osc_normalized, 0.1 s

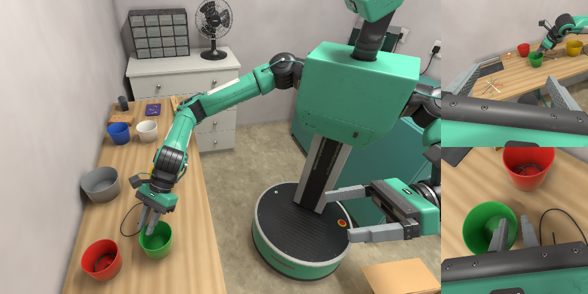R 777 -338 69, 64 1 -77, 2 -100 1, 22. L 641 91 322, 53 -80 -27, -83 -42 -38, 110. Camera 974 48 693, -64 -42 -65, -55 83 0

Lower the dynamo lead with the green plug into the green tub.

[-0.012, -0.002, 0.073, 0.000, 0.000, 0.000, 0.60, 0.000, 0.000, 0.000, 0.000, 0.000, 0.000, -1.00]
